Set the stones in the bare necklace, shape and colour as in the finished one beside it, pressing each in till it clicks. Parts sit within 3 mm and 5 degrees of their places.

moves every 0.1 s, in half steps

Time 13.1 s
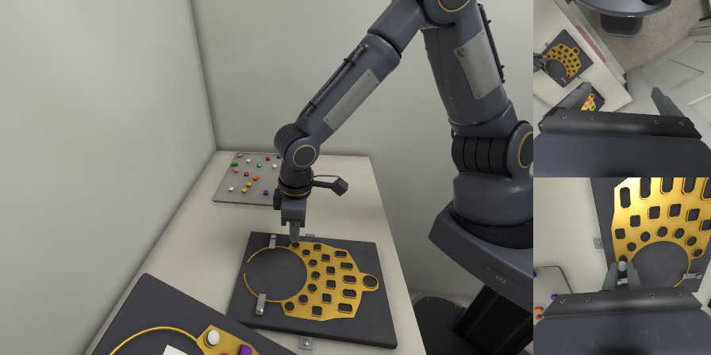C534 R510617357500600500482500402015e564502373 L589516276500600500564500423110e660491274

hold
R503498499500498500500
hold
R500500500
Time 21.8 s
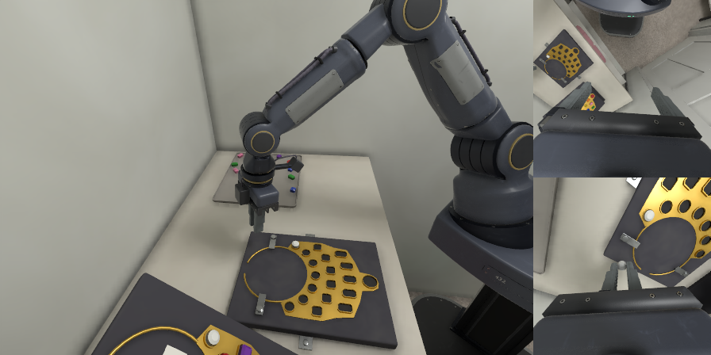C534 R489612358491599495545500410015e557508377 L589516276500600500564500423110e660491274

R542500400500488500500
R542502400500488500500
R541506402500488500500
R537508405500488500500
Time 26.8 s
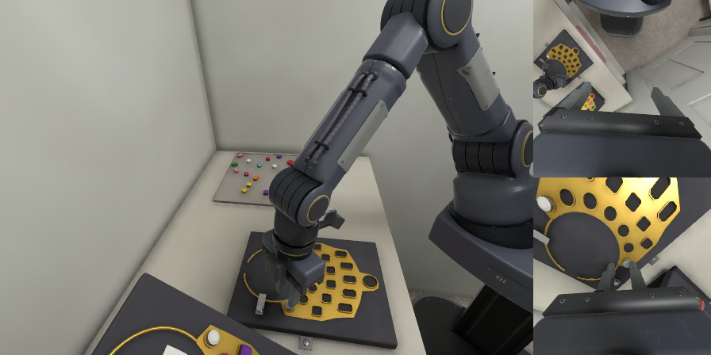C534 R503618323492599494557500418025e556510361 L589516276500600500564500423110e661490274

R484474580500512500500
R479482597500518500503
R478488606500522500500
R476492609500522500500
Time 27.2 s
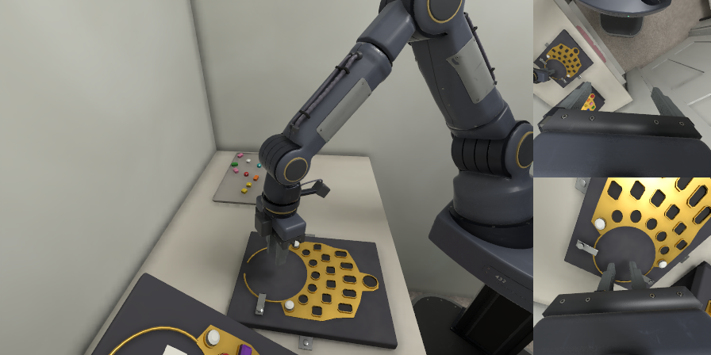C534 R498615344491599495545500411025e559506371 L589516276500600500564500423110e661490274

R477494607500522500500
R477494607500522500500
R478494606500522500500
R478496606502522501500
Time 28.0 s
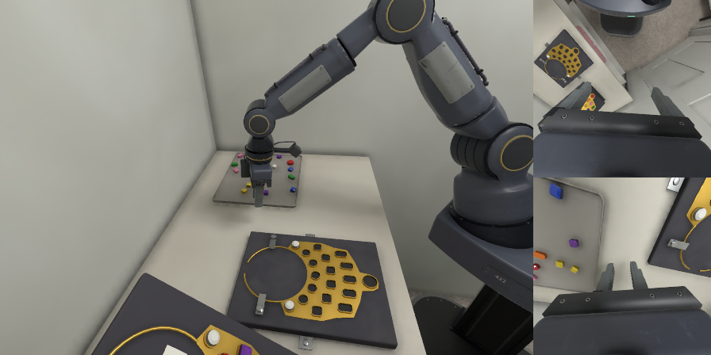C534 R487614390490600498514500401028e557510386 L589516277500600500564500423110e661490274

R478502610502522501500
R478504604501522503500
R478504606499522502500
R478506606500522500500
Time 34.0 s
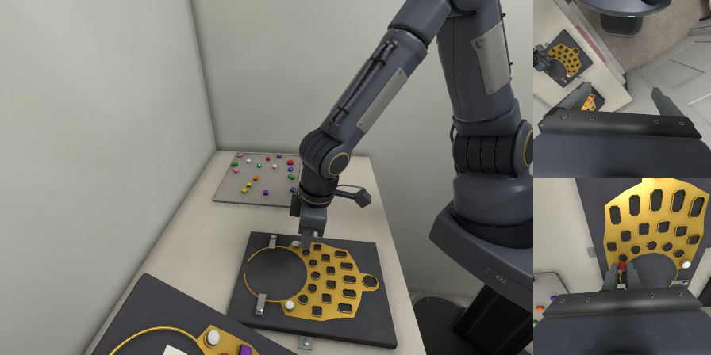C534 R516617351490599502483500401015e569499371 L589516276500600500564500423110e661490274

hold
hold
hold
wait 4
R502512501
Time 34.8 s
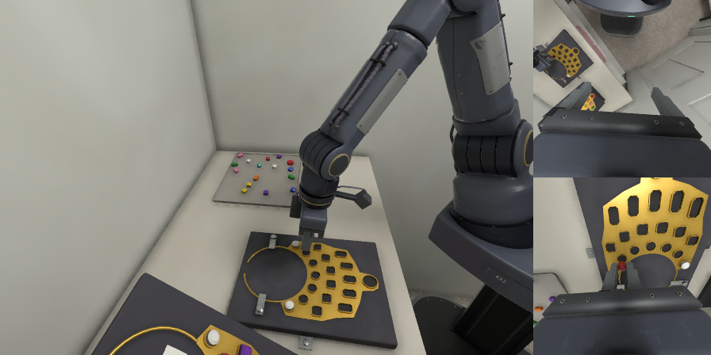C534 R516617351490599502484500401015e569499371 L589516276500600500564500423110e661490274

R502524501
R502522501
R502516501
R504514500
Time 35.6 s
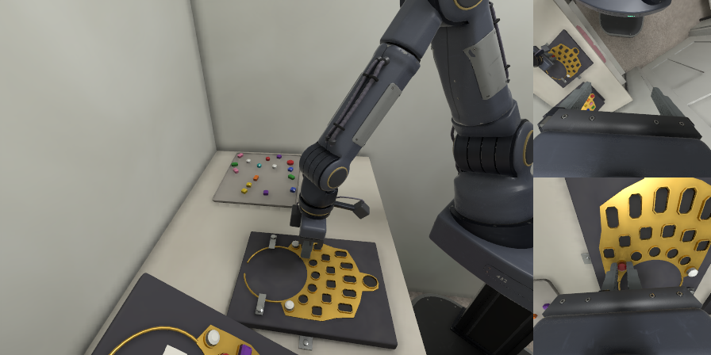C534 R516623351490599501484500401015e564502368 L590516276500600500564500423110e661490274

hold
hold
hold
R501510503
R501500503
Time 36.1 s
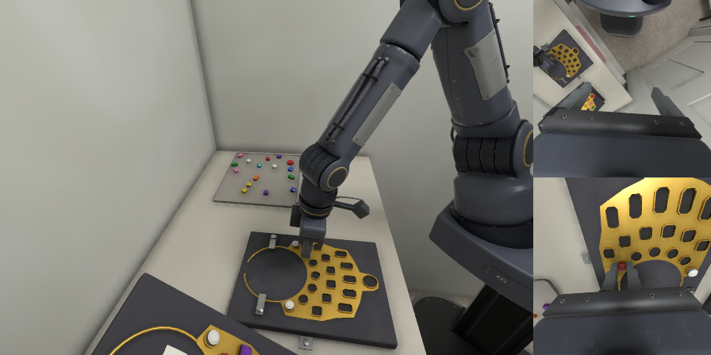C534 R516623351490599501484500401015e565502368 L590516276500600500564500423110e660490274

R502496501
R502494501
hold
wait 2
R502498501
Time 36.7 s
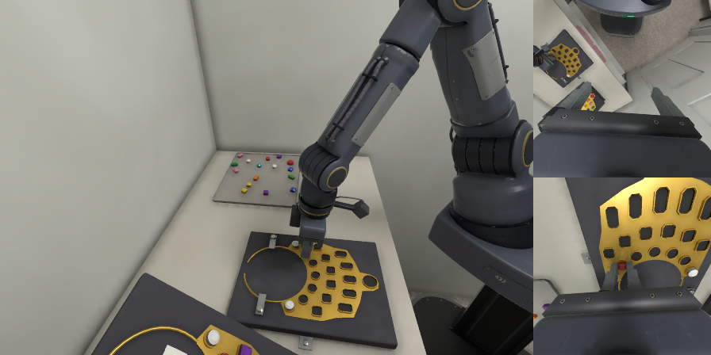C534 R516623351490599501484500401015e565502369 L589516276500600500564500423110e661490274

R502500501500500500510
R502500501500500500509
hold
hold
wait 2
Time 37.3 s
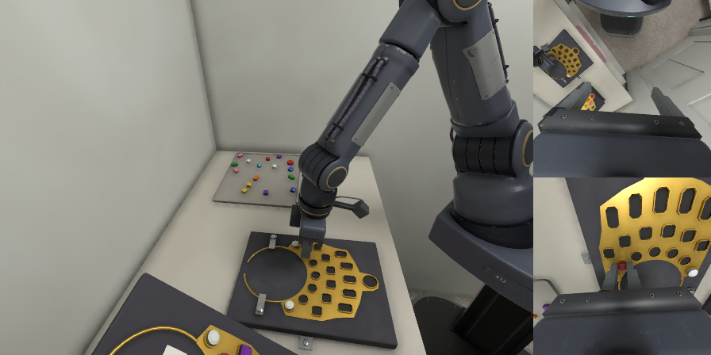C534 R516623351490600501484500401020e565502369 L589516276500600500564500423110e661490274

hold
hold
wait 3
R502486501
R502474505
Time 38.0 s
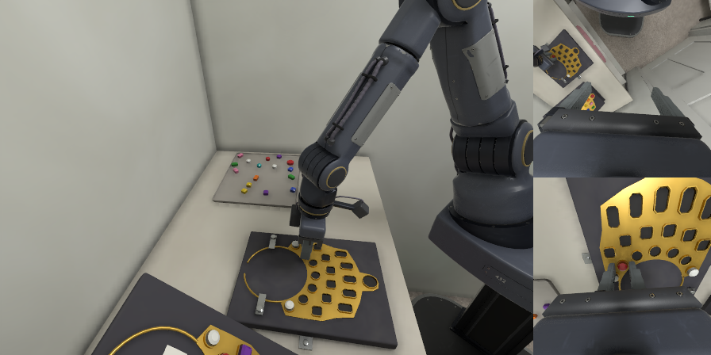C534 R516622351490600502484500401024e565501369 L589516276500600500564500423110e661490274

R498466525500504500500
R493468549500512500500
R487476573500522500500
R486482585500532500505
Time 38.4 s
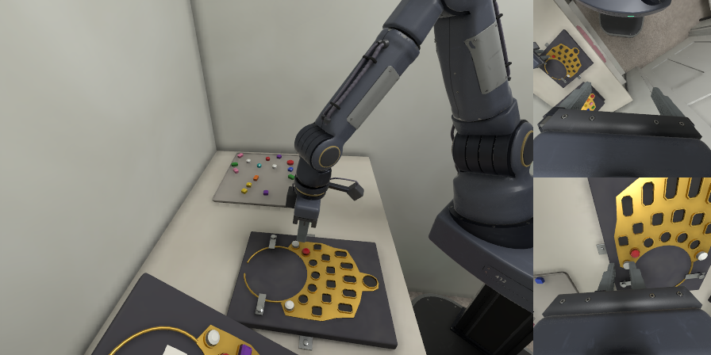C534 R514616360490600502475500403024e569499375 L589516276500600500564500423110e661490274

R485488593500538500500
R486492592500538500500
R485492593500538500500
R486494592500536500500
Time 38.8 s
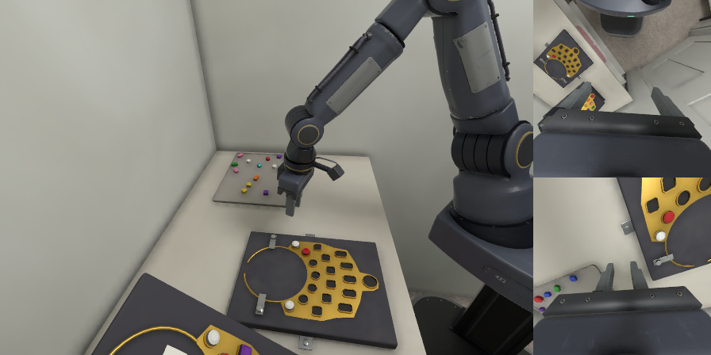C534 R510614380492600504449500414029e569499380 L589516276500600500564500423110e661490274

R486496592502536501500
R486498592502536501500
R484498591500538500500
R486498592500538500500
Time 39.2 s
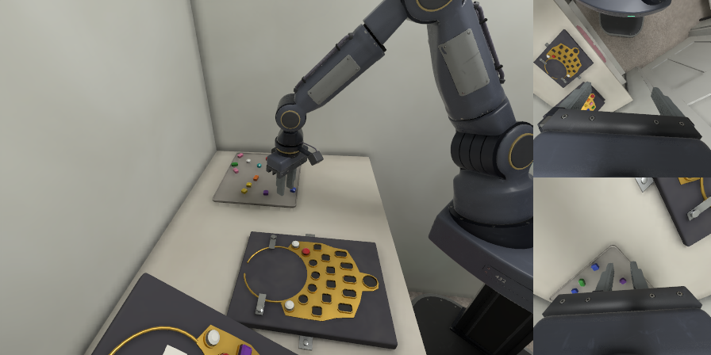C534 R506614400494600507427500431029e566502383 L589516276500600500564500423110e661490274

R486500590502536501500
R486500592502538501500
R486500592500538500500
R485502593499538502500
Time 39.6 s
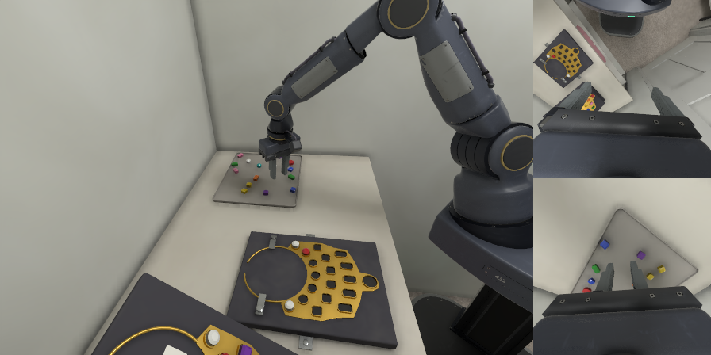C534 R503614420496600508411500454029e560507387 L589516276500600500564500423110e661490274

R486504590501536503500
R486504592502536501500
R487504588500536500500
R486506590500538500500
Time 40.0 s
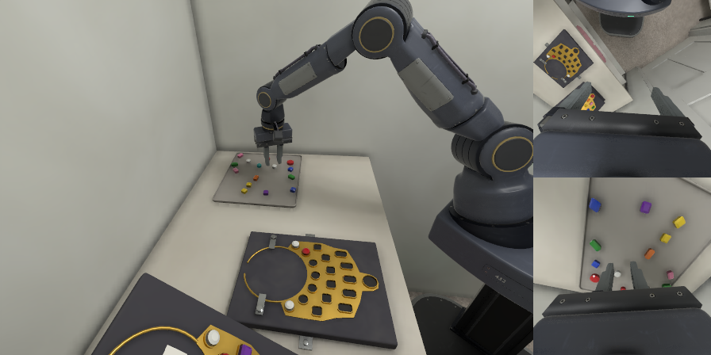C534 R499616440498600509402500481029e553516393 L589516276500600500564500423110e661490274

R487508588500536500500
R485510587502536501500
R488512580502532501500
R490512565502526501500
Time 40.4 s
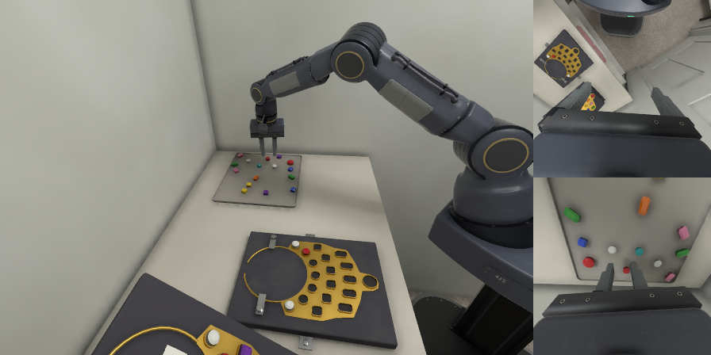C534 R496618458501600510400500507029e546529402 L589516277500600500564500423110e661490274

R493512547499516502500
R496510531499508502500
R500506515
R500500504
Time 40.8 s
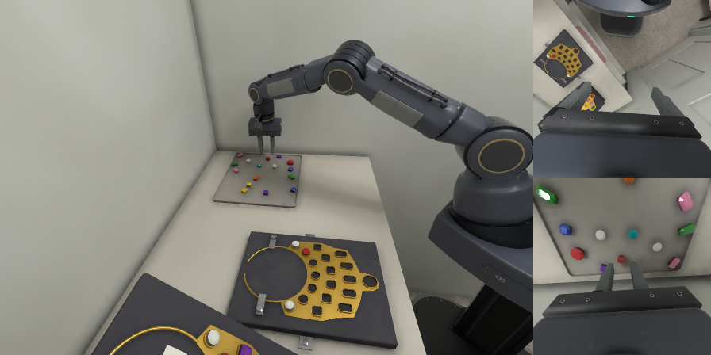C534 R494621466502600509401500515029e545536407 L589516277500600500564500423110e661490274

hold
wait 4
R503496497
hold
hold
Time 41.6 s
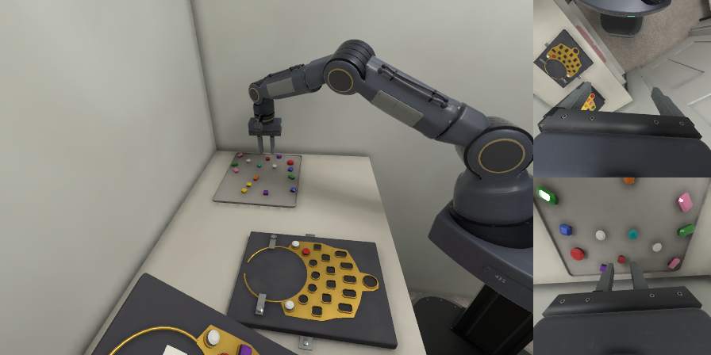C534 R494621466501600509401500515029e545536407 L589516277500600500564500423110e661490274

hold
R504512500
R504524500
R504526500
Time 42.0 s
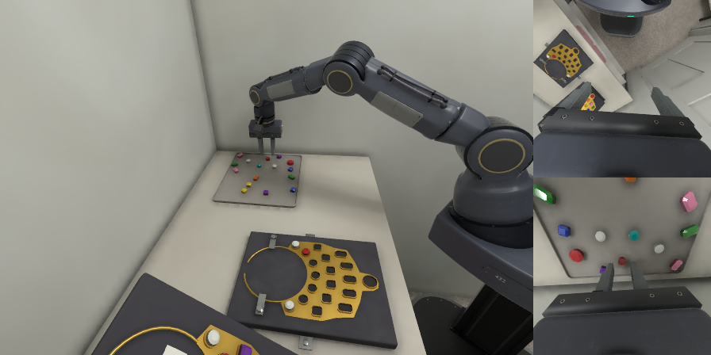C534 R495624466501600509401500515029e545537407 L589516276500600500564500423110e661490274

R503520499
R503512499
R503506499
R503502499
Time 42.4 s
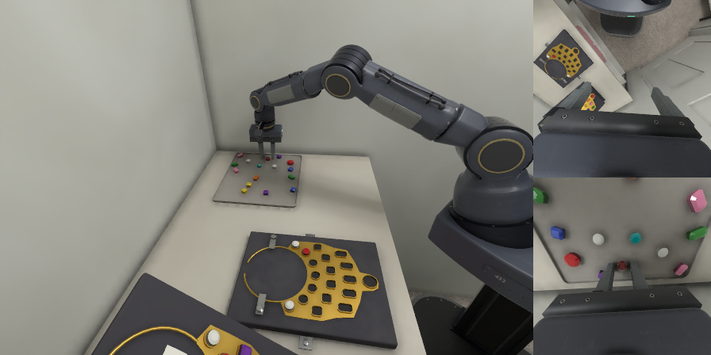C534 R495627466501600509401500515029e544539407 L589516277500600500564500423110e661490274

hold
R503498499500500500471
hold
hold
hold
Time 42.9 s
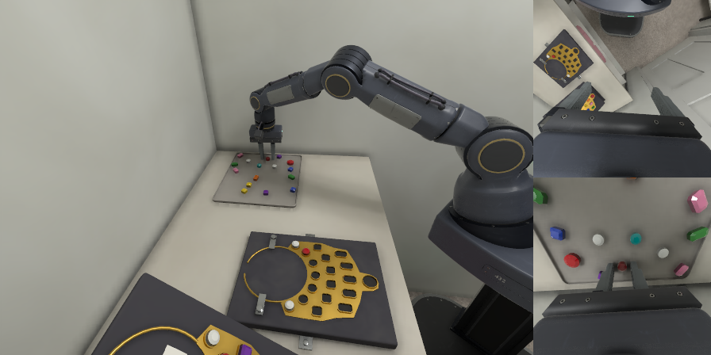C534 R495627465501600509401500515026e544539407 L589516277500600500564500423110e661490274

hold
hold
hold
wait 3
R502484501
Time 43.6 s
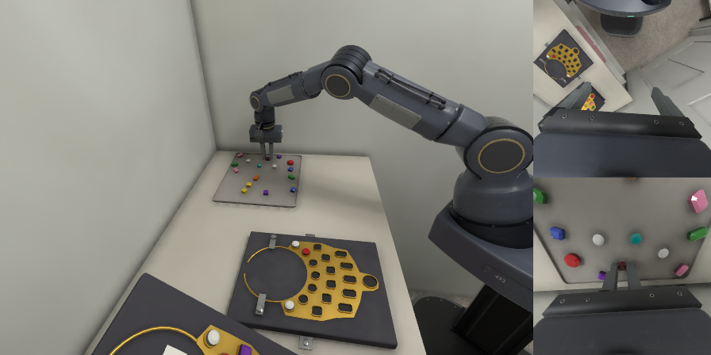C534 R495627465501600509401500515015e544539407 L589516277500600500564500423110e661490274

R503472497
R506462476502498501500
R508458449502494501500
R510462424500482500500
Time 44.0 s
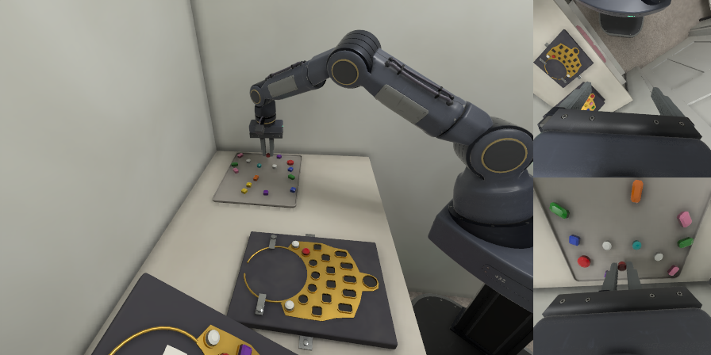C534 R495619458500599510401499511015e546531403 L589516276500600500564500423110e661490274

R513470406498470499500
R515478398500466500500
R515482396500466500500
R516484394501464498500
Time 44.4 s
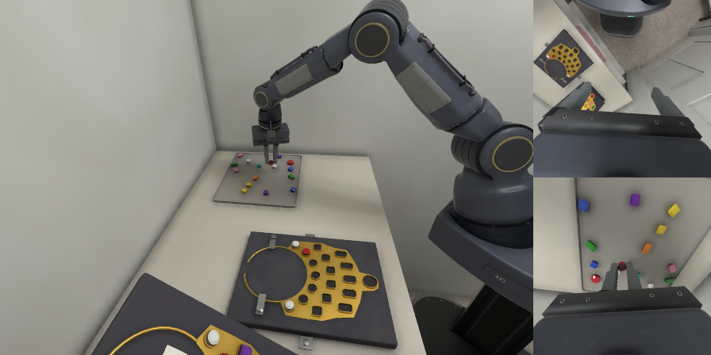C534 R498615436498599510401500485015e552516392 L589516276500600500564500423110e661490274

R516486394501464498500
R513488395498466499500
R514490393498466499500
R514492393498466499500
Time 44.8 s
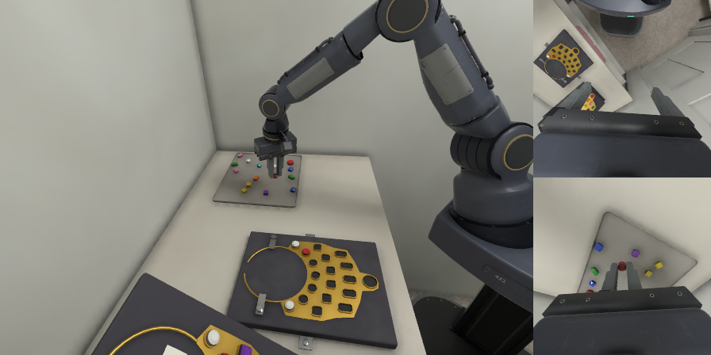C534 R501613413496599509408500460015e559507384 L589516277500600500564500423110e661490274

R515492396500466500500
R515494398500466500500
R513496395500466500500
R512496392500466500500e520486484
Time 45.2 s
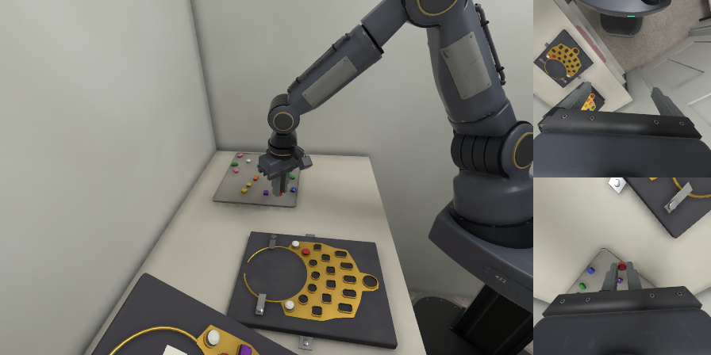C534 R503612390494599508422500438015e565502378 L589516276500600500564500423110e660490274

R514496393498466499500e515490485
R516496394498466499500
R515498391500466500500
R514500393500466500500
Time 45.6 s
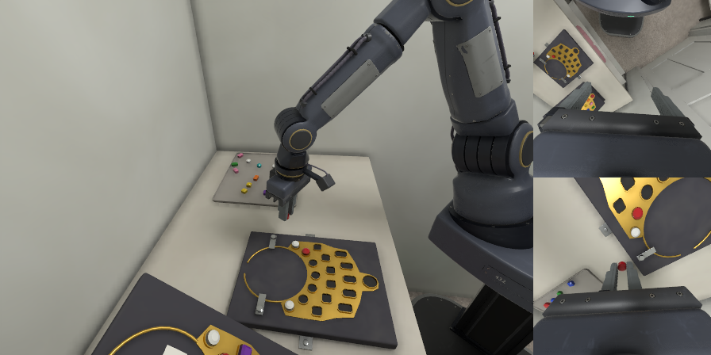C534 R506612367492599506440500420015e567500374 L589516276500600500564500423110e660491274

R513500395499464502500
R516502394497464501500
R517504392500466500500
R513506395500468500500
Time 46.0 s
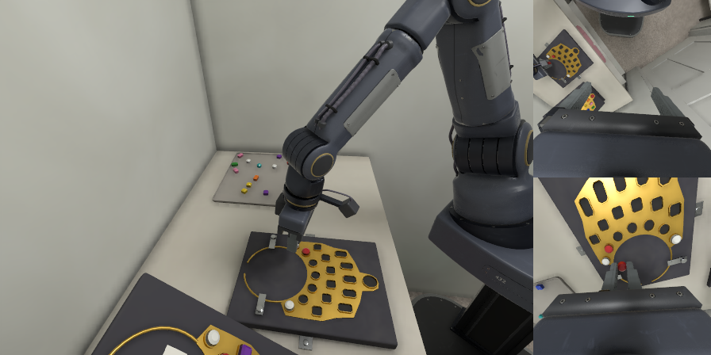C534 R509613344491599504463500407015e567501366 L589516276500600500564500423110e660491274

R513508397500466500500
R512510410500470500500
R512512425498476499500
R510512446497484501500
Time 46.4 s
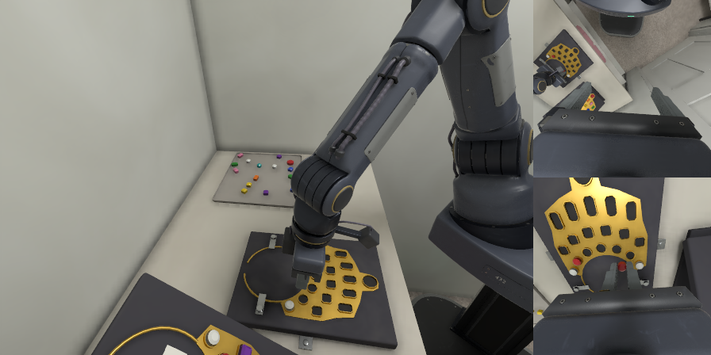C534 R511616325491600502482500402015e565503357 L589516276500600500564500423110e660491274

R508510466
R504506484
hold
hold
hold
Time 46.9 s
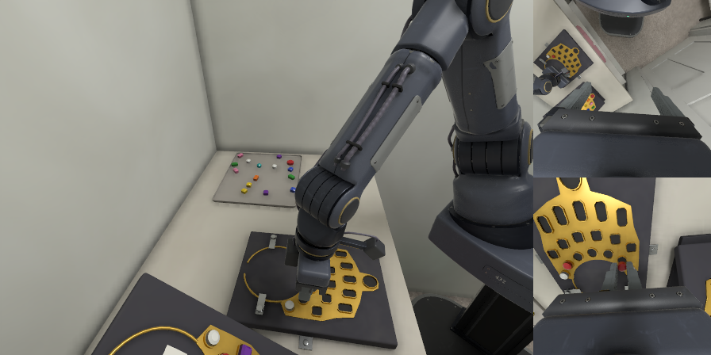C534 R512617322490599501484499401015e564505355 L589516276500600500564500423110e660491274

hold
hold
R501498503
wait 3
R502510501
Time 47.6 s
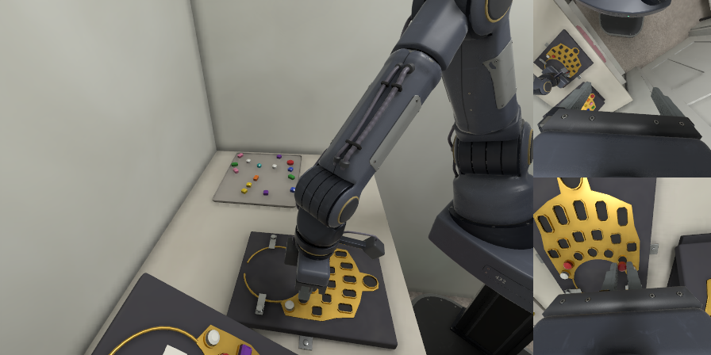C534 R511617323490599501484499401015e564505355 L589516276500600500564500423110e660491274

R501520498
R501522498
R502518501
R502514501
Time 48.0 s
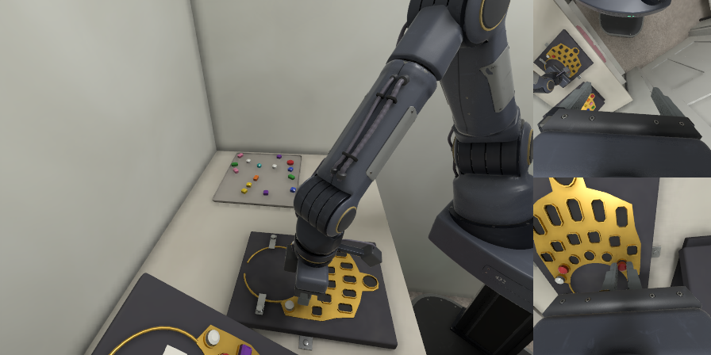C534 R511622322490599501484499401015e562507353 L589516276500600500564500423110e660491274

R502514501
R502518501
R502526501503500499500
hold
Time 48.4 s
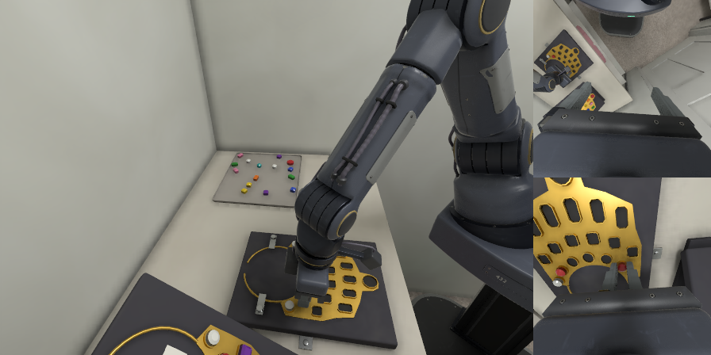C534 R511623322490599501484500401016e561507352 L590516276500600500564500423110e660490274

hold
R501522503
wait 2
R502510501
R502500501
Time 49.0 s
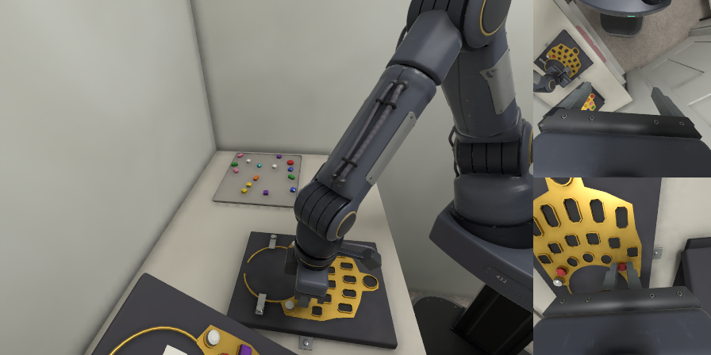C534 R511623322490599502484500401015e561508352 L590516276500600500564500423110e660491274

R502496501
R502494501
hold
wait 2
R502498501
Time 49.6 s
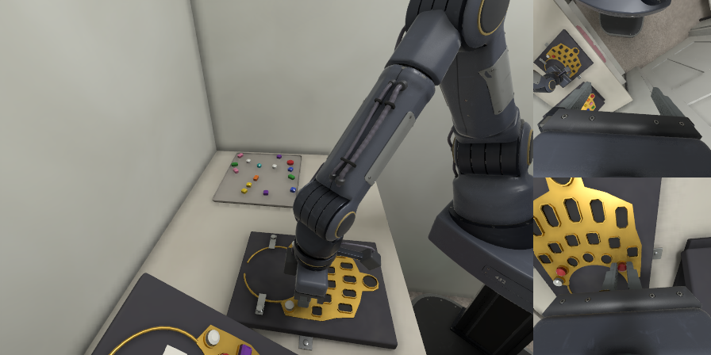C534 R511623322490600502484500401015e561507352 L589516276500600500564500423110e660491274

R502500501500500500510
R502500501500500500509
hold
hold
hold
